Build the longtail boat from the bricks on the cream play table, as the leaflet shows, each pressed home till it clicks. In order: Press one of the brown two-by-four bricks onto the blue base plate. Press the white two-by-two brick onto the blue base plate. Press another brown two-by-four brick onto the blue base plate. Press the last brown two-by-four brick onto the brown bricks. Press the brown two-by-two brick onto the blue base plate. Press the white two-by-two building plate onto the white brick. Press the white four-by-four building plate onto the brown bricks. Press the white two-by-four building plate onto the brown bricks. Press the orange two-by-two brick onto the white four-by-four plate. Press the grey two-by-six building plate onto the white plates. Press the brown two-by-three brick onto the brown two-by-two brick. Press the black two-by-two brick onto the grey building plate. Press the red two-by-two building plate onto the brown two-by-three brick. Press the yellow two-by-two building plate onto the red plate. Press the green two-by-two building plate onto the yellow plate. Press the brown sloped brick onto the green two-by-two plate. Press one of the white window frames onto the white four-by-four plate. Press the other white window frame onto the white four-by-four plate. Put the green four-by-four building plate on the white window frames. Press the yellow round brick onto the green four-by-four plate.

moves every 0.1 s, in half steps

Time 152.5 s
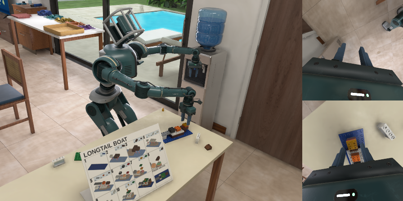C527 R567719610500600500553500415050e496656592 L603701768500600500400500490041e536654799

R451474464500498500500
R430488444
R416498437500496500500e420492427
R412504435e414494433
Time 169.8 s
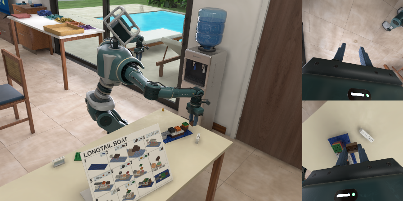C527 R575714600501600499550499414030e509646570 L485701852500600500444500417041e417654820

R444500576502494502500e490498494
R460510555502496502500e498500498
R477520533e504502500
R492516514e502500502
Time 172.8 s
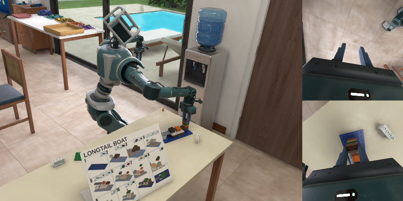C527 R568719611500600500553500415030e508646569 L485701852500600500444500417041e417653820

hold
hold
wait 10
R500506500
R500512500
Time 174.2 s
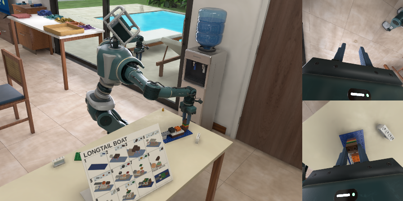C527 R568719611500600500553500415030e508646569 L485701852500600500444500417041e417653820

R500516500
R500522500
hold
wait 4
R500512500
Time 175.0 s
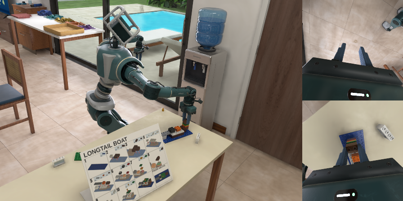C527 R568719611500600499553499415030e509646570 L485701852500600500444500417041e417653820

R500502500
R500500500
hold
hold
hold
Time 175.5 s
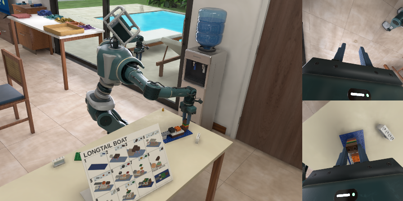C527 R568719611500600500553500415030e508646570 L485701852500600500444500417041e417653820

hold
hold
hold
hold
R500500502
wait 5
R500502500
hold
hold
hold
hold
R500506500
R500510500
R500516500
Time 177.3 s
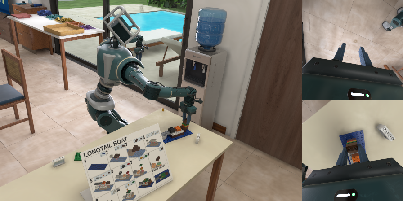C527 R568719611500600500553500415030e509646570 L485701852500600500444500417041e417653820

R500520500
hold
hold
hold
hold
hold
R498518500
R498520500
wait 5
R500524500
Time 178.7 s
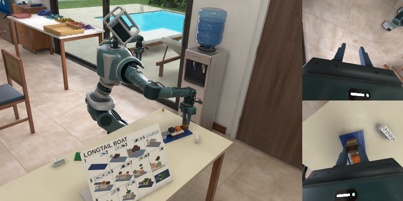C527 R568720611500600499553499415030e509647570 L485701852500600500444500417041e417653820

R500526500
hold
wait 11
R498512500
R498500500
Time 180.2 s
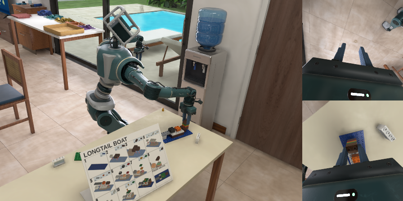C527 R568720611500600499553499415030e509647570 L485701852500600500444500417041e417653820

R498486500
R500474500
R500478500
hold
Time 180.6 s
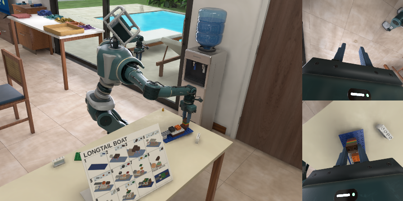C527 R568716611500600500553500415030e508646569 L485701852500600500444500417041e417653820

R500498500
hold
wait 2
R500488500
R498478500
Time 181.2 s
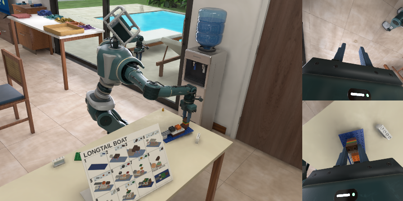C527 R568715611500600500553500415030e508646569 L485701852500600500444500417041e417653820

R498494498
R498514498
R498516498
hold
